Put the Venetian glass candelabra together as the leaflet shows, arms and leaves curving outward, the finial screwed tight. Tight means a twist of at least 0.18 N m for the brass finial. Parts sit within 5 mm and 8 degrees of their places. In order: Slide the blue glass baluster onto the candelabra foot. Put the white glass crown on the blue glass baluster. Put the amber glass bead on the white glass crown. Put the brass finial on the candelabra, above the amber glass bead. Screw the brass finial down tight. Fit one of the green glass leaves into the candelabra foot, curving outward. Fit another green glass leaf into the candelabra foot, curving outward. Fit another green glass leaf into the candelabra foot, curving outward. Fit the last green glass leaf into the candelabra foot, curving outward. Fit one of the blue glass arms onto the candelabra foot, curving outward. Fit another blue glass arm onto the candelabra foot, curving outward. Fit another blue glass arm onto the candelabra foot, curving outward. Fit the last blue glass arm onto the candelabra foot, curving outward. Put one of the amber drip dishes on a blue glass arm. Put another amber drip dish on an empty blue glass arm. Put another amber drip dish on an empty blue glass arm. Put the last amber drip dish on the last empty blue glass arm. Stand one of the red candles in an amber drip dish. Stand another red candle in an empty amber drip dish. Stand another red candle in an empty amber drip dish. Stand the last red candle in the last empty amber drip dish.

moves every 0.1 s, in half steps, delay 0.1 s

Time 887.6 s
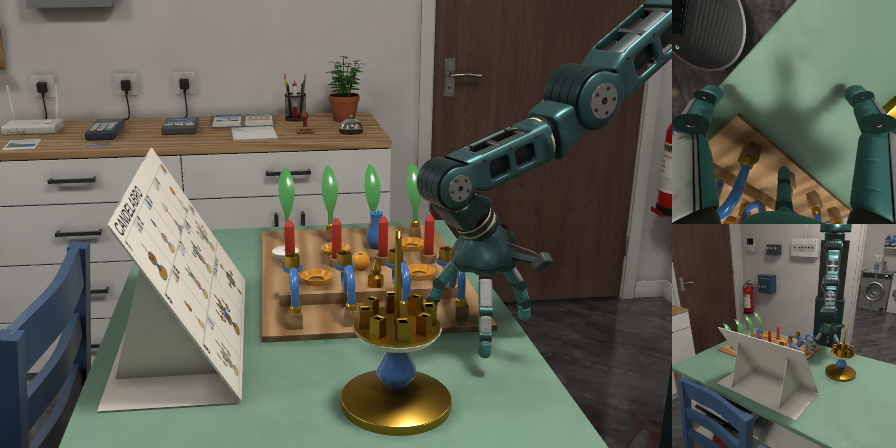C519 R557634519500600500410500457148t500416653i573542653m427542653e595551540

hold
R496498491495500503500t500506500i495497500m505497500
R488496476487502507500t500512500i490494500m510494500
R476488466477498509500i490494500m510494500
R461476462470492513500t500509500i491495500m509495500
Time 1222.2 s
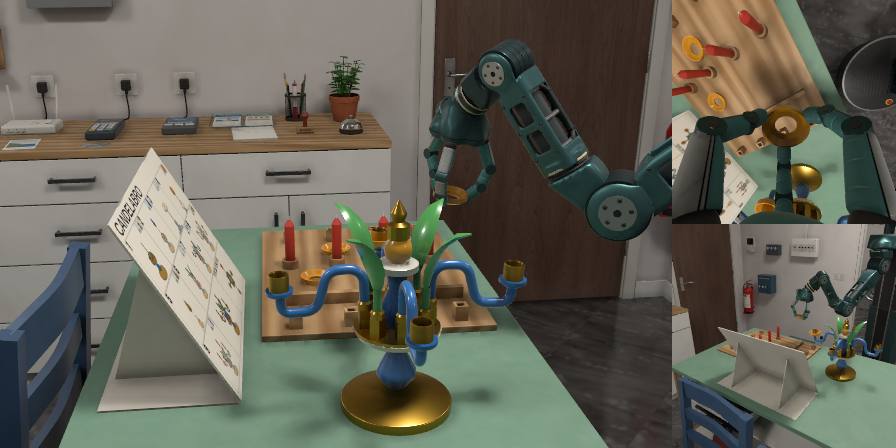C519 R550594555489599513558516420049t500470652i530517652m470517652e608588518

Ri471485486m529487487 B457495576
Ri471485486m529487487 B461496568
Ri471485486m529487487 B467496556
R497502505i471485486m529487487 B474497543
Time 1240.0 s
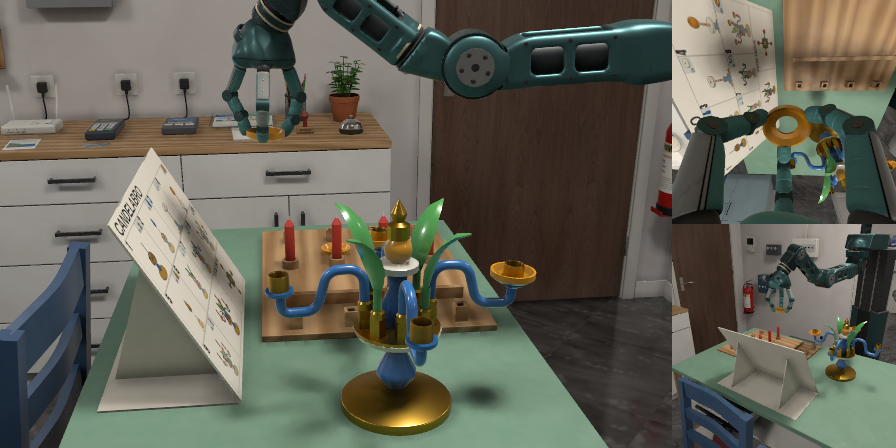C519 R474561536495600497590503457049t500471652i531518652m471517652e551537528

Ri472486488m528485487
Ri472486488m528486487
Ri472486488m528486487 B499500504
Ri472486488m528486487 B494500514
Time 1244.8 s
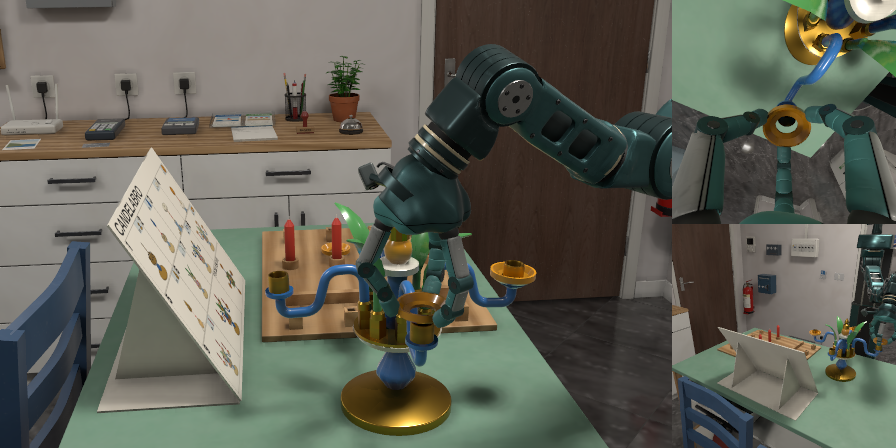C519 R526590439501600503599499510049t500470652i531518652m471516652e595557470

R500514500i471488488m529487486
R500514500i471488488m529487486
R500516502i471488488m529487486
R500520502i471488487m529487486
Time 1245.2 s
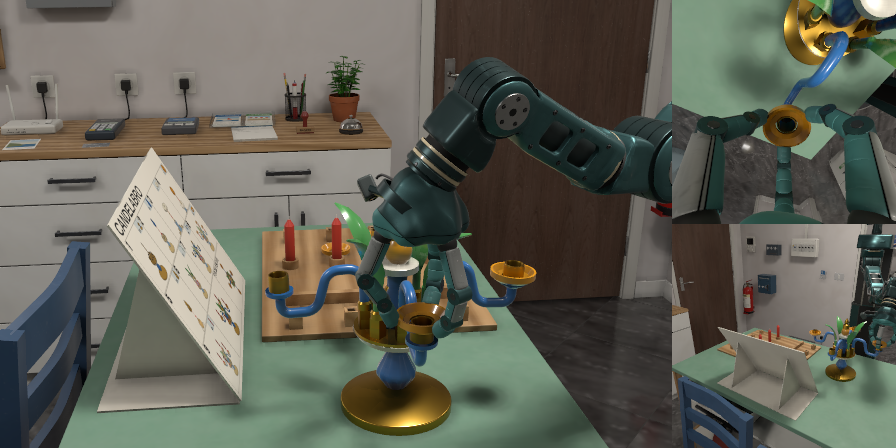C519 R526593440501600503599498510049t500470652i531518652m471516652e596558471

R500520502i471488487m529487486
R500516502i471488487m529487486
Ri471488488m529487486
Ri471488488m529487486
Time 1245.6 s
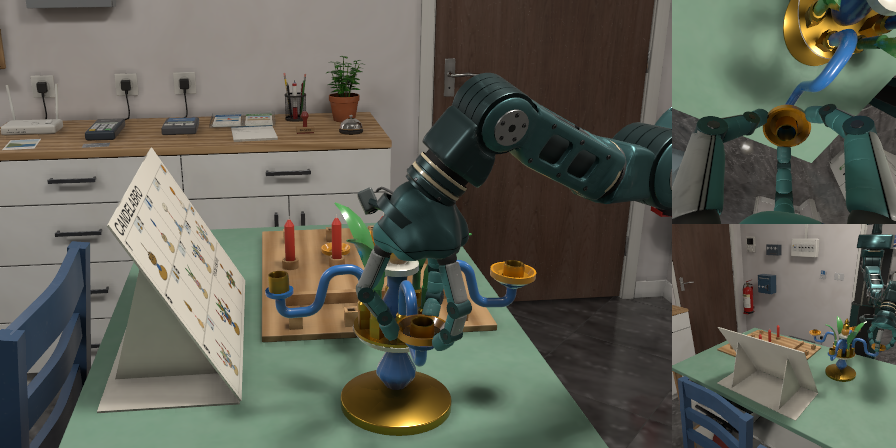C519 R526597440502600503599498510049t500470652i531518652m471516652e596560471

R500500500i471488487m529487486
Ri471488487m529487486
Ri471488487m529487486
Rt500510497i484494496m515493495
Rt500500499i499500500m501500500
Rt500499500i501500500m499500500
Rt500499500i501501500m499501500
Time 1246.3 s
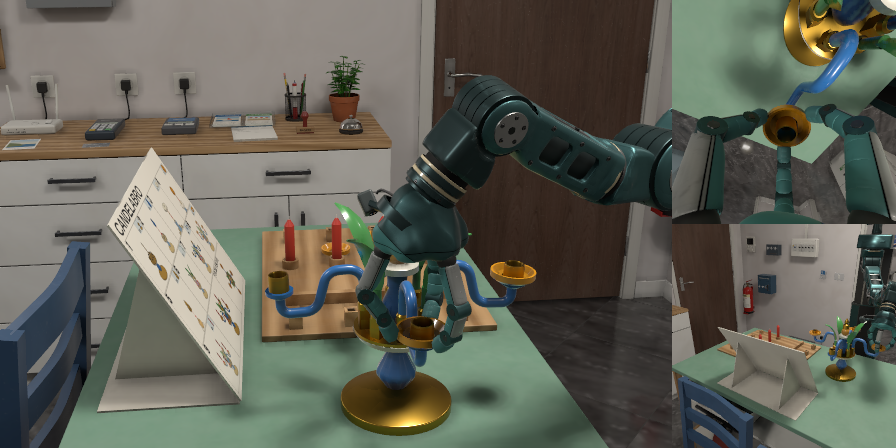C519 R526597440501600503599498510051t500470652i532518652m471517652e596561472

Rt500498500i501501500m499501500
Rt500498500i502501500m498501500
Rt500488500i508504500m493504500
Rt500488500i509505500m492505500
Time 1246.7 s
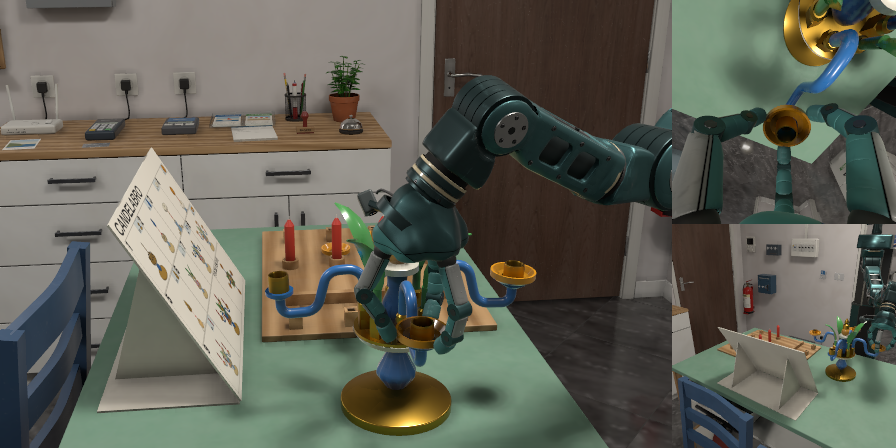C519 R526597440501600503599498510055t500467652i534519652m469518652e596561472

R500490500i506503500
R500468500t500496500i501501500
R500446500
R500432500500502500500
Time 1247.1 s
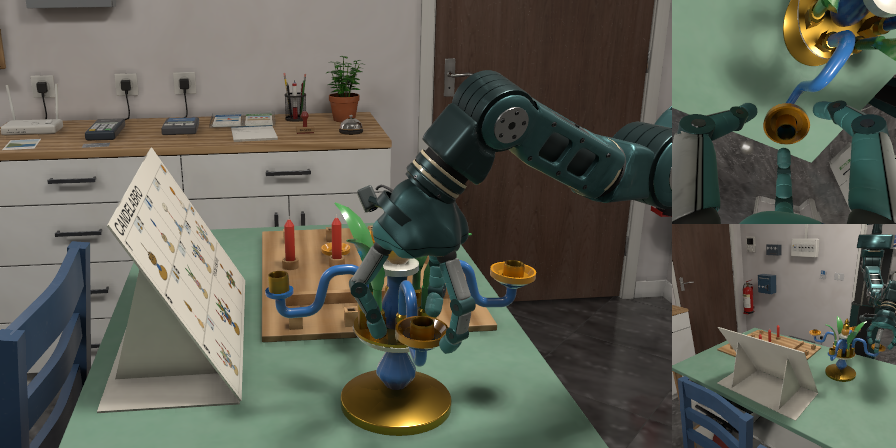C519 R526595440501600503599498510074t500456652i541524652m461522652e596559471

R498422498
R493410495502504498500
R492404494501506494500
R492404492500510492500
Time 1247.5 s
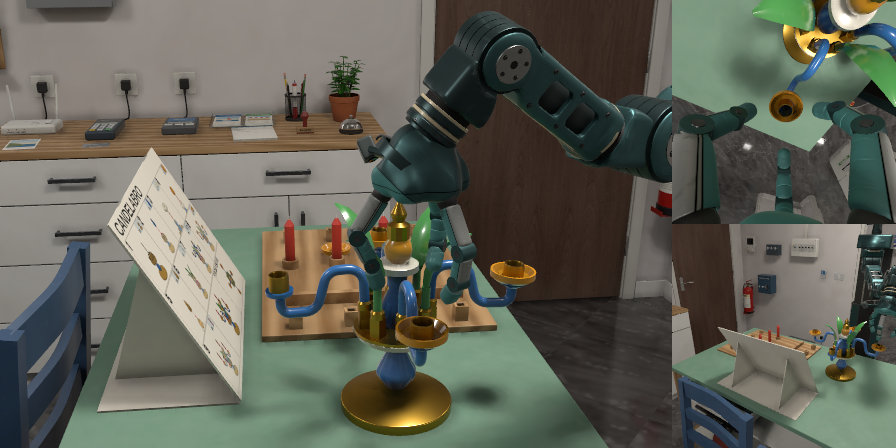C519 R525579440502600503600498508074t500455652i540523652m461523652e593549469

R492416494501512494500
R497430497501512494500
R502454500499508496500
R500478500500504498500
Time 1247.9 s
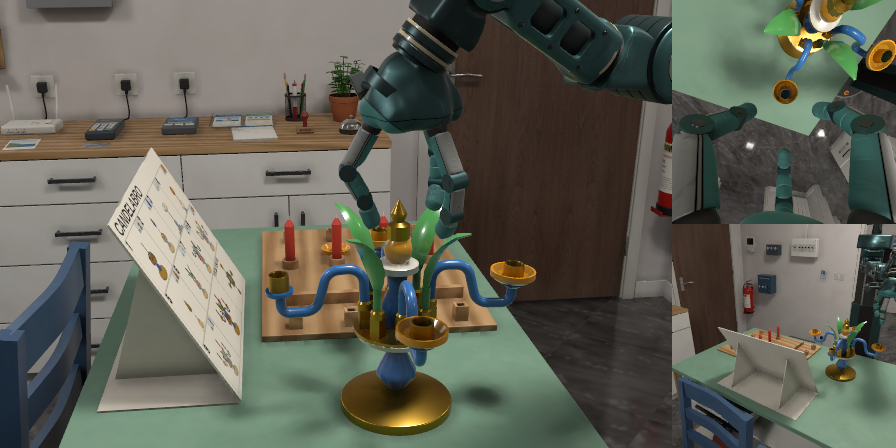C519 R524562438507600503600493501074t500455652i540523652m461523652e591526468

hold
hold
hold
hold
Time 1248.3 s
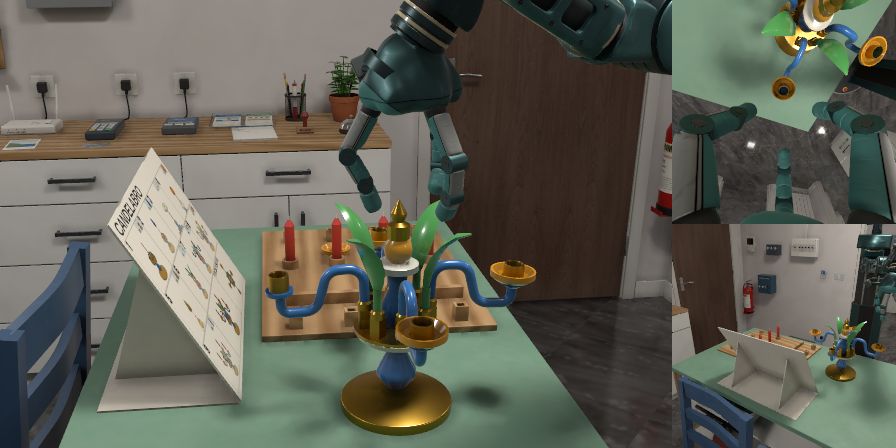C519 R524559438508600503600492499074t500455652i540523652m461523652e591521468

B500500499
B496500491
B490500476
R501500504 B483501458
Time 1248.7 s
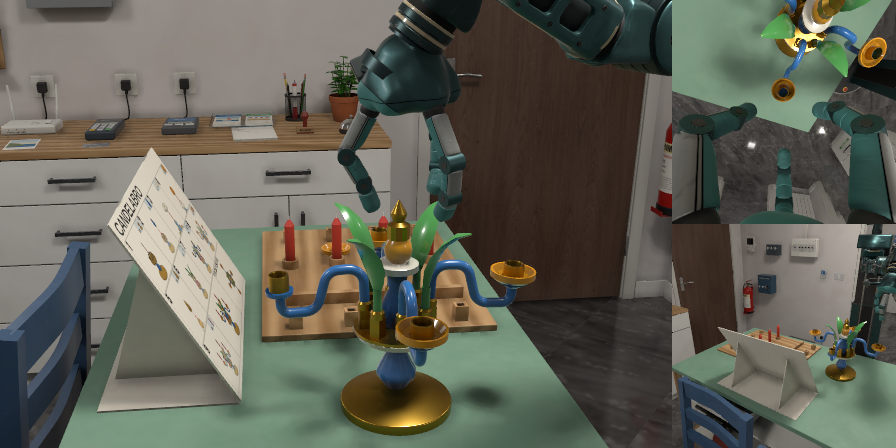C519 R523559441509600503600492498074t500455652i540523652m461523652e591521469

R504496507 B478501443
B474502434
R503496505 B471502429
B471502429
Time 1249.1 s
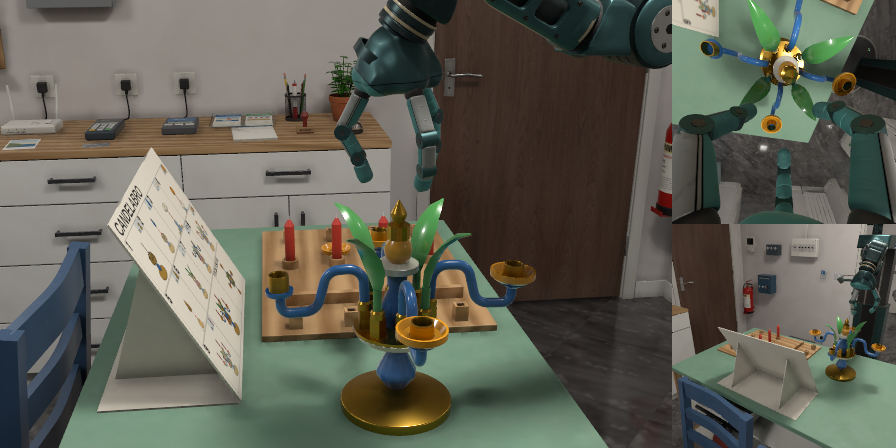C519 R523559470509600501598492481074t500455652i540523652m461523652e593521484

B473502435
B477501444
R497500497 B483501458
B490500474
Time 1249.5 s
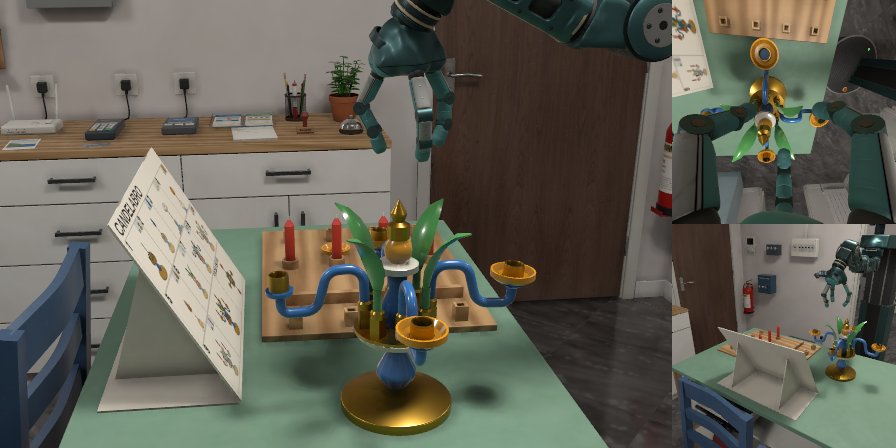C519 R529559501509600499593492464074t500455652i540523652m461523652e600522503

R497502495 B498500488
B510500489
R495504495 B524500479
R493504504 B538499463
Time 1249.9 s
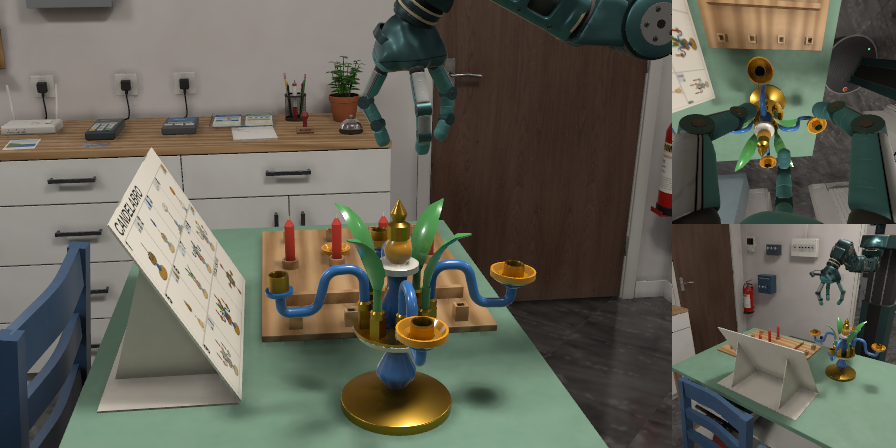C519 R528558507508600499591492460074t500455652i540523652m461523652e601522508

B549498451
R490506512 B558497442
R494504510 B563496439
B566496437
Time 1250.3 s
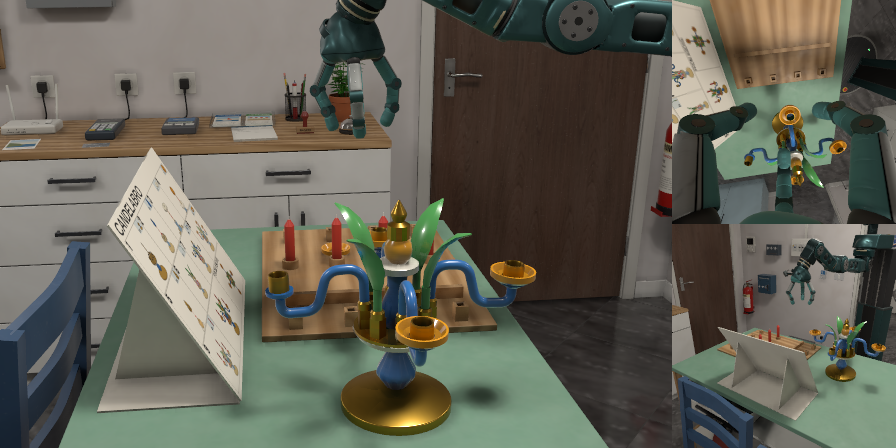C519 R508559539509600498585492448074t500455652i540523652m461523652e583522526

B564496440
B559497445
B551498452
B540498463
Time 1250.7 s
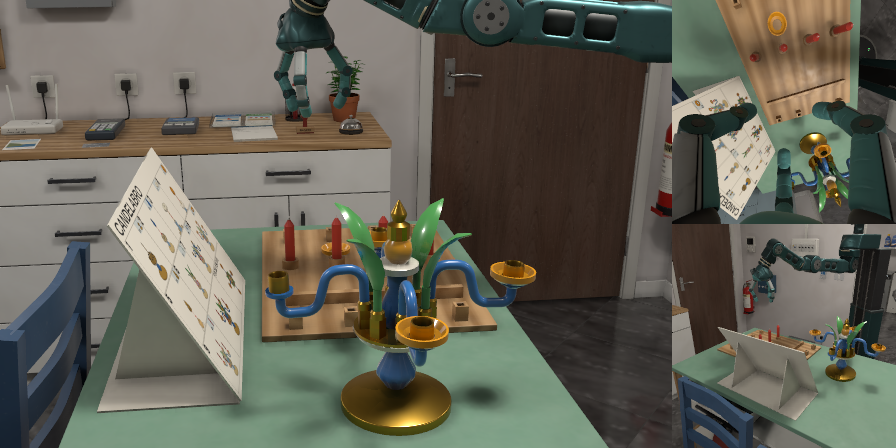C519 R490560580508600496575491434074t500455652i540523652m461523652e562522555

B526499475
R506494492 B512499489
hold
R506494488
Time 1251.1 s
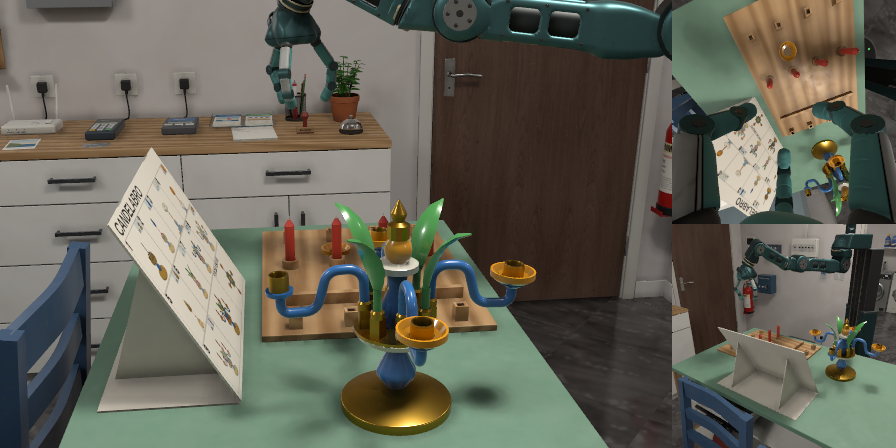C519 R485560596508600495570491430074t500455652i540523652m461523652e554522570

R503496493
hold
hold
hold
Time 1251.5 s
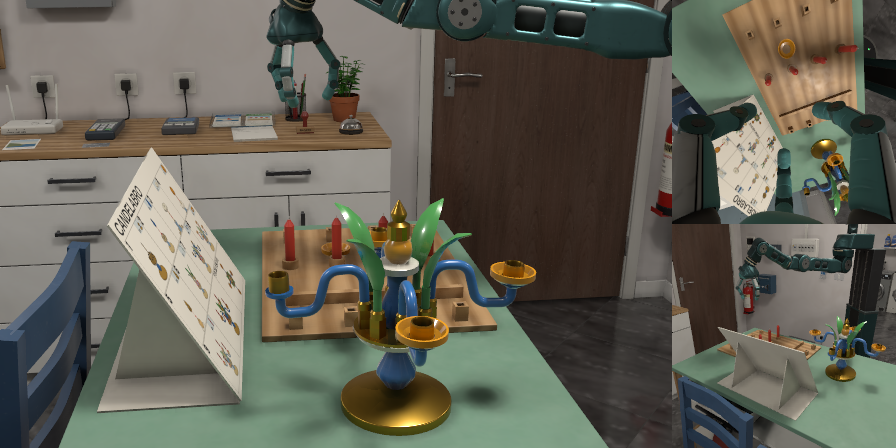C519 R486559594508600496571492430074t500455652i540523652m461523652e554521569

hold
hold
hold
hold
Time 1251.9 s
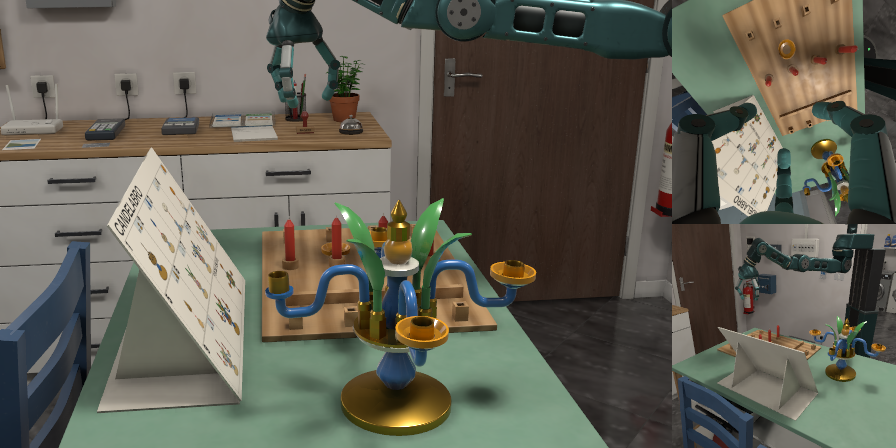C519 R486559594508600496571492430074t500455652i540523652m461523652e554521569

R500524508500502498500
R503550514
R507576521500504500500
R508586527500506502500
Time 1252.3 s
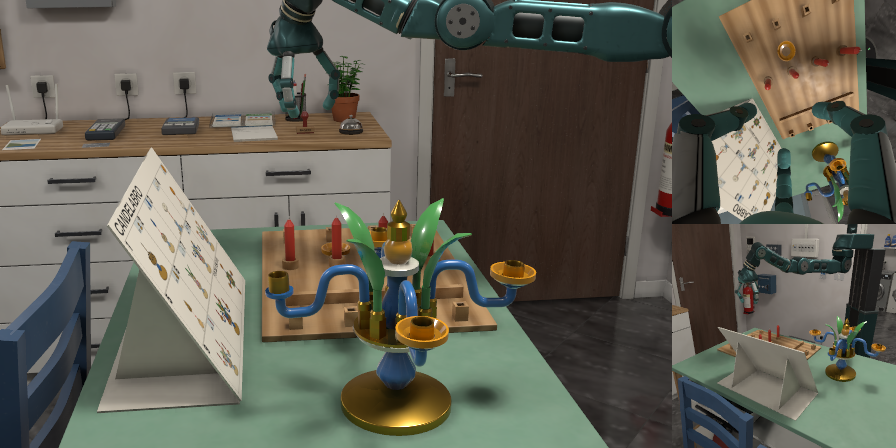C519 R486566596509600496570491429074t500455652i540523652m461523652e554525570

R512594534501508504500
R515594538503508503500
R519596539503508505500
R524594536504510507500
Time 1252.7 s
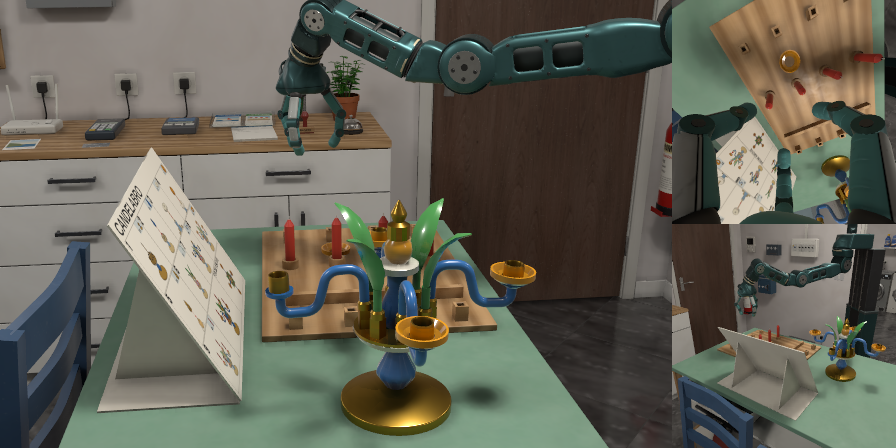C519 R489585603506600497566493425074t500455652i540523652m461523652e557543573

R528594535504510507500
R531594530503508505500
R533594527503508505500
R532594524503508503500
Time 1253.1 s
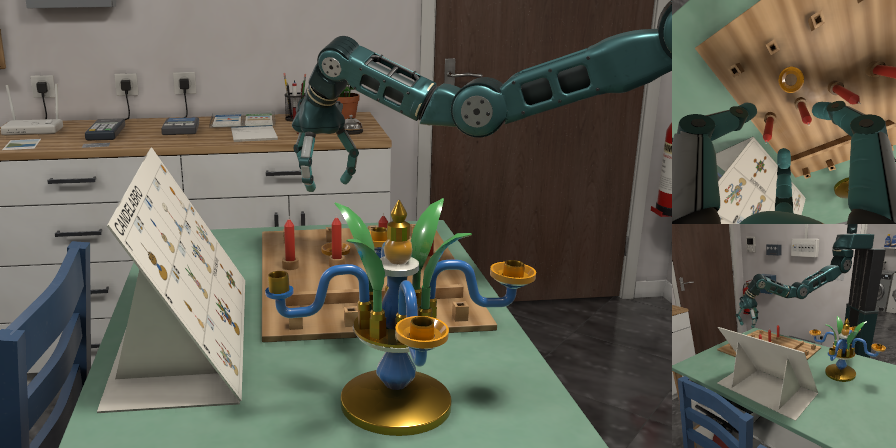C519 R494604610501600499561498421074t500455652i540523652m461523652e563561575

R527584519
R522570514502504502500
R514552507
R509532502
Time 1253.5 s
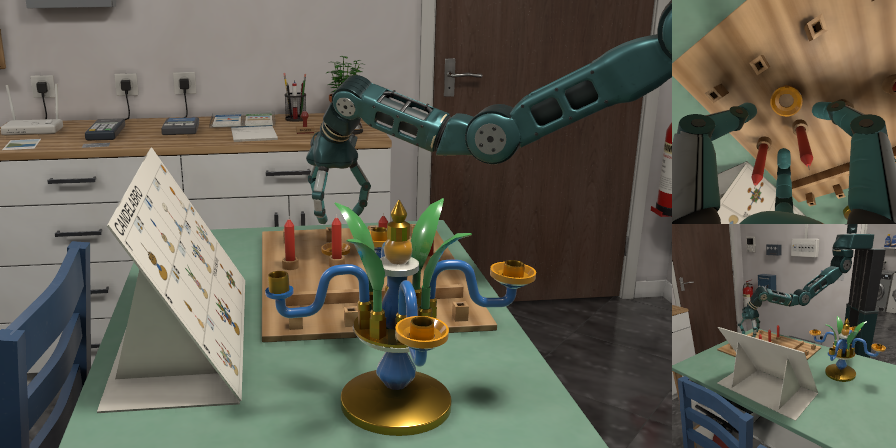C519 R500620613500600500558500419074t500455652i540523652m461523652e570573575

R502514500
hold
hold
R500500500500500498500
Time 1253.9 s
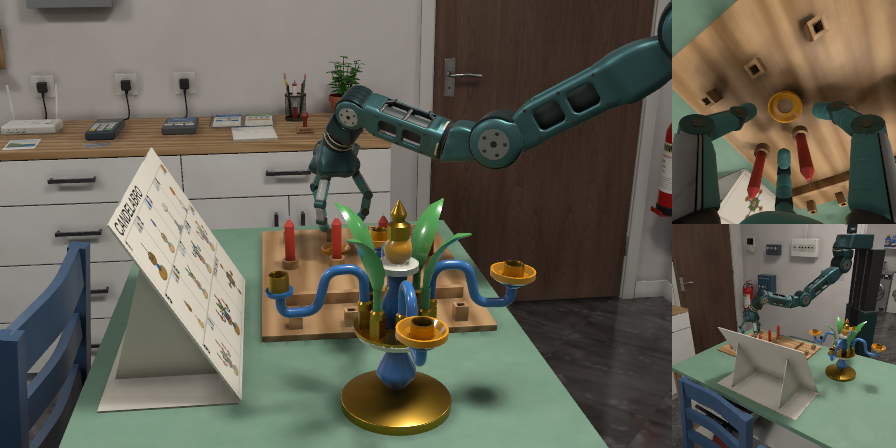C519 R500623613499600500558501419074t500455652i540523652m461523652e571575574

hold
hold
R502518498
R503536497
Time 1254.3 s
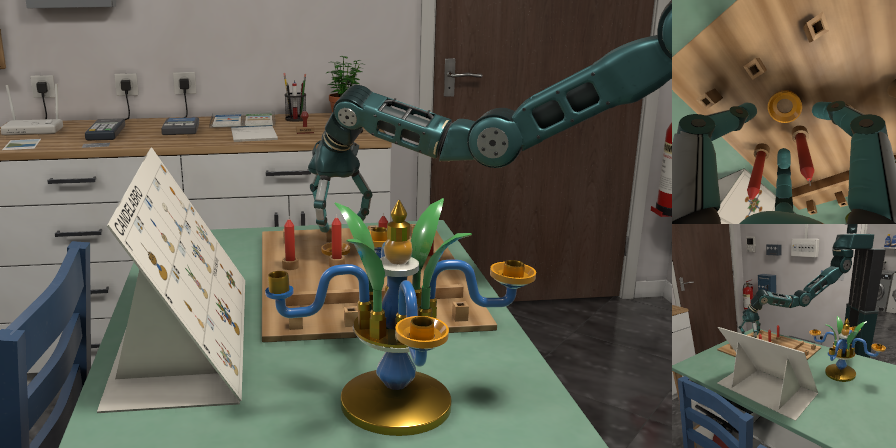C519 R500624613500600500558500419074t500455652i540523652m461523652e571574575

R503546497
R502542500498500500500
R500540500
R500538500
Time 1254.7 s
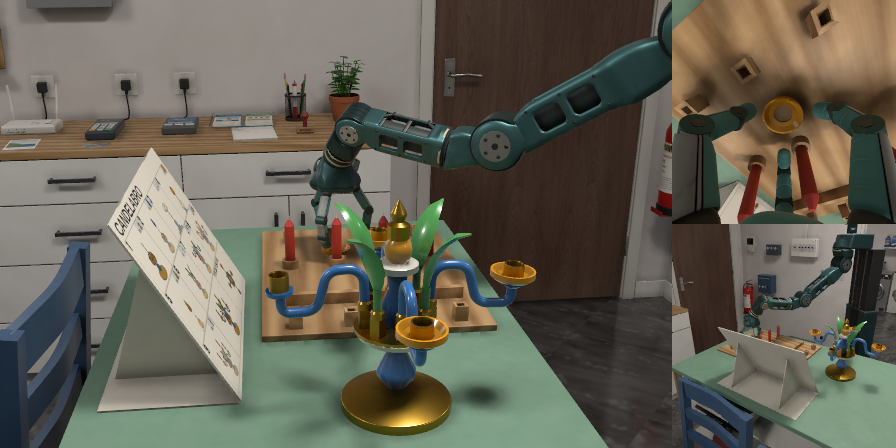C519 R501632613501600499558499419074t500455652i540523652m461523652e572576574

R500530500
R500520500
R500510500
hold
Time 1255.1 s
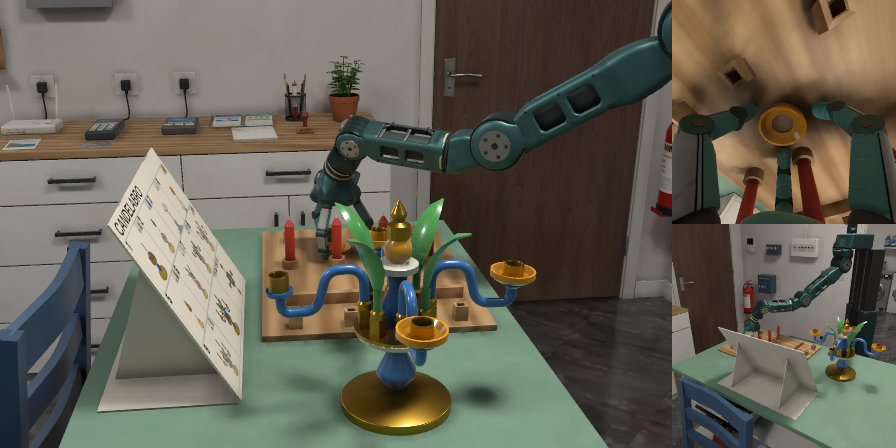C519 R501638613500600499558499419074t500455652i540523652m461523652e572576574

hold
Rt500502500i498499500m502499500
Rt500505500i496498500m504498500
hold
Rt500504500i496498500m504498500
Rt500504500i496498500m504498500
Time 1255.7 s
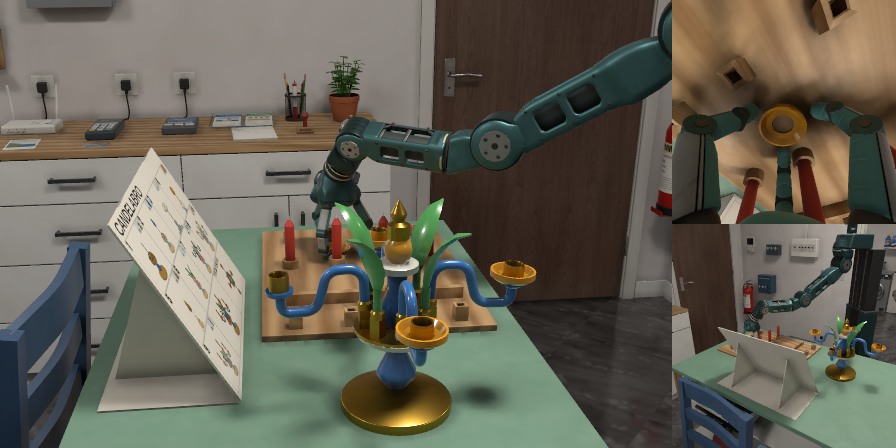C519 R501638613500600499558499419068t500459652i538522652m463521652e572576574

Rt500504500i496498500m504498500
Rt500504500i496498500m504498500
Rt500504500i496498500m504498500
Rt500504500i496498500m504498500
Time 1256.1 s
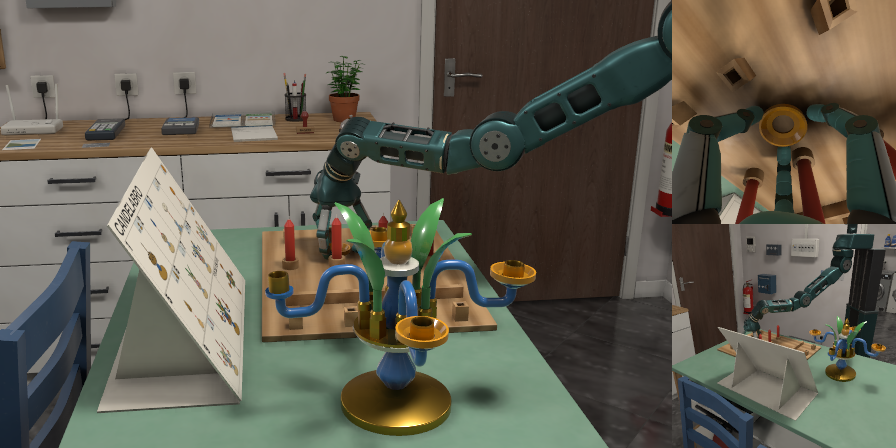C519 R501638613500600499558499419058t500464652i534520652m468519652e572576574

Rt500504500i496498500m504498500
Rt500504500i496498500m504497500
Rt500503499i495497498m505497498
Rt500511496i485491494m516491494
Rt500519492i475486489m525486488
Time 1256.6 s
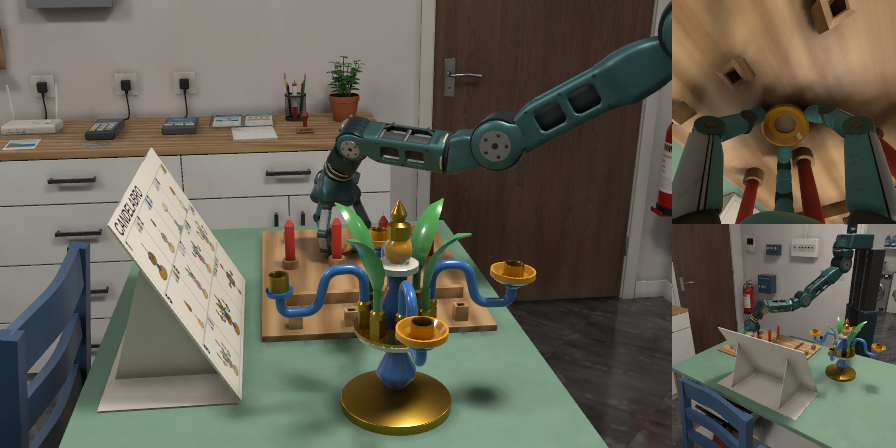C519 R501638613500600499558499419052t500467652i531518652m470517653e572576574

R500498500t500522492i473484488m527484487
R500482500
R498466500t500520492
R496450499
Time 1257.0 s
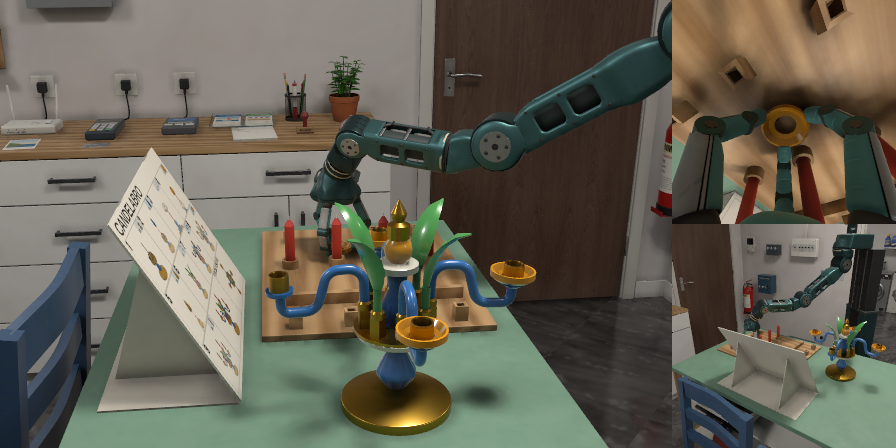C519 R501636613500600499558499419050t500469652i530517652m471517652e572576574

R491440496
R479424488
R469410480
R461402474
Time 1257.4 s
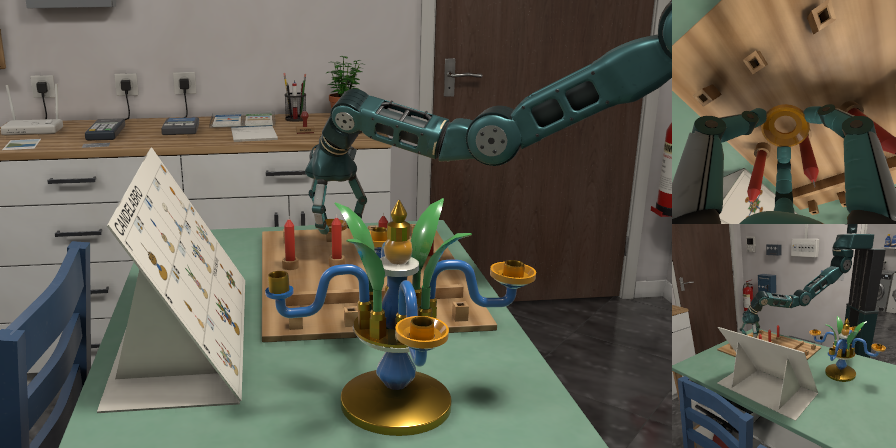C519 R498623611500600499558499419050t500469652i530517652m471517652e570573574

R460400470
R460400466
R461402464498500502500
R465404461
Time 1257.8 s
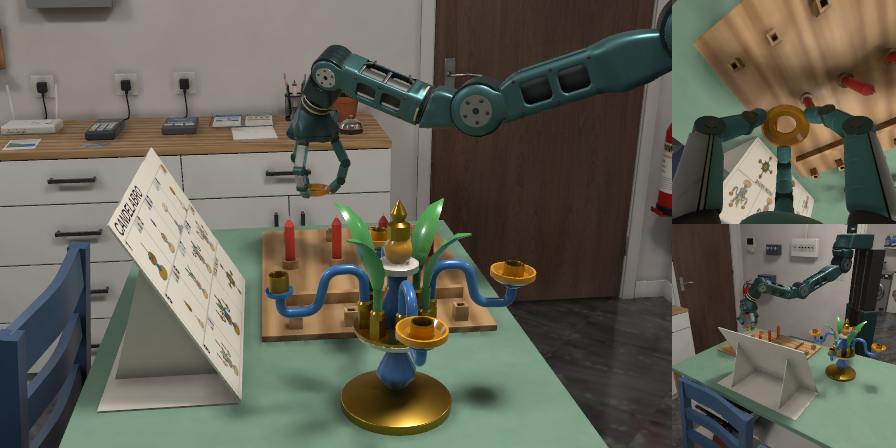C519 R489602605500600499558499419050t500469652i530517652m471517652e562561572

R469408462
R474420465
R484440473
R492466483
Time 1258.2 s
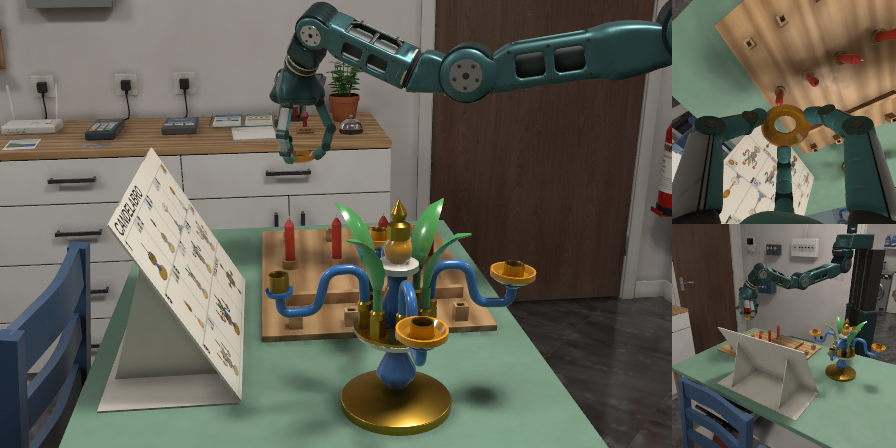C519 R483584597499600499558500419050t500469652i530517652m471517652e556544568

hold
hold
hold
hold
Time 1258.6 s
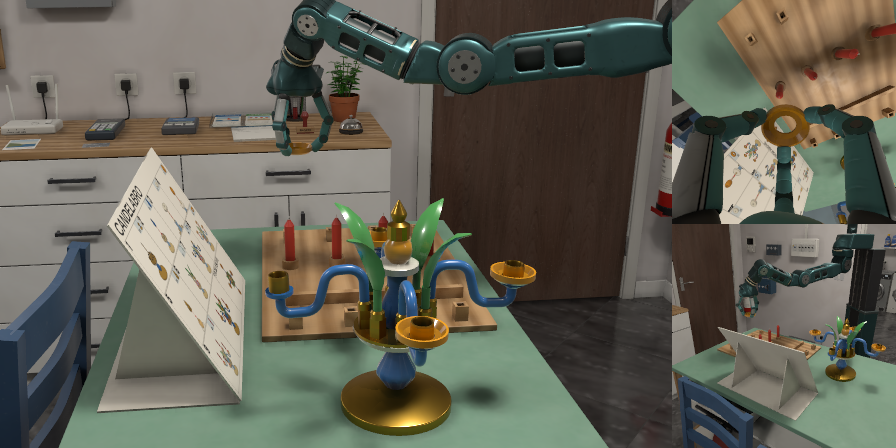C519 R483582596499600499558499419050t500469652i530517652m471517652e555542568

B500500501
B501500507
B501500517
B501500532
R497500497 B501500545
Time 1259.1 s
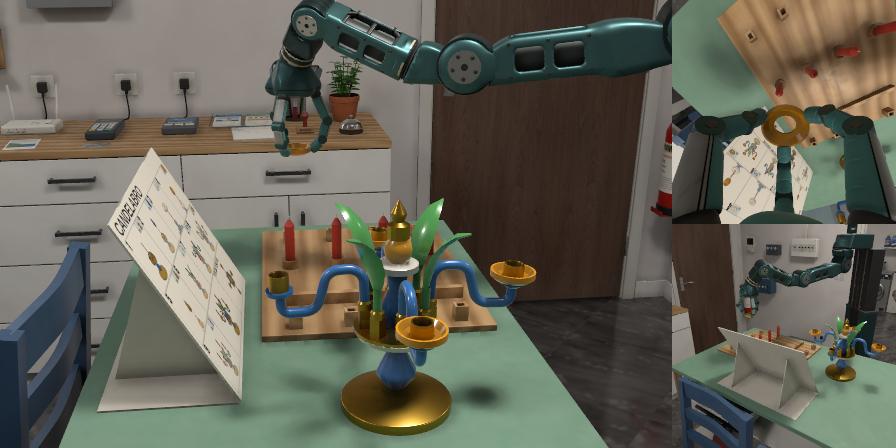C519 R482582594499600499560499420050t500469652i530517652m471517652e555542566

B502500556
R499498494 B503500565
B503500572
R500500498 B503500578
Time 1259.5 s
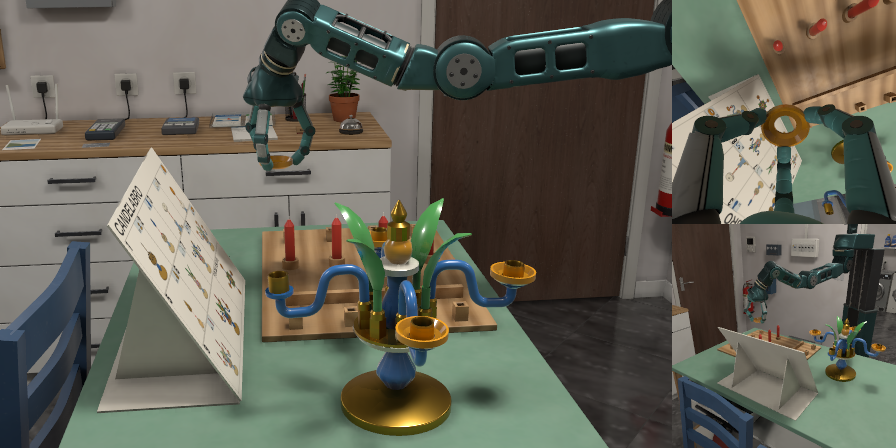C519 R474582567499600498571499429049t500469652i530517652m471517652e551542551

B503500581
B503500582
B503500581
B503500577
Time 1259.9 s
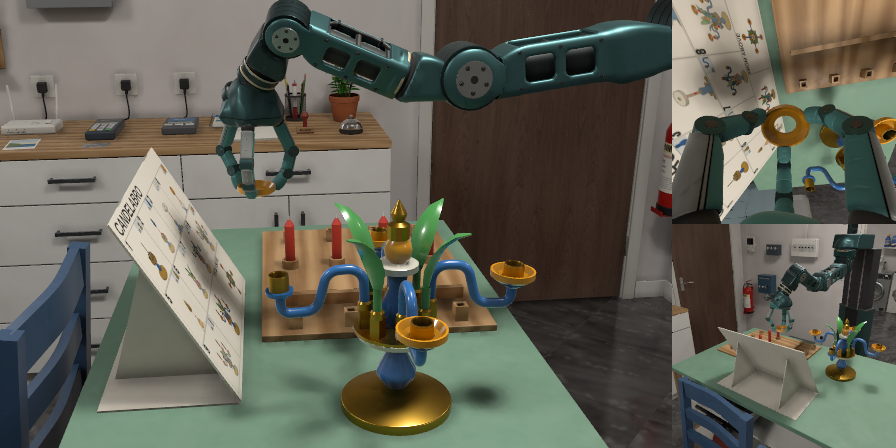C519 R471582527500600498585499447049t500469652i530517652m471517652e550542528

B504500570
B504500562
Ri473486488m527485487 B503500552
R499500504i473486488m527485487 B502500540
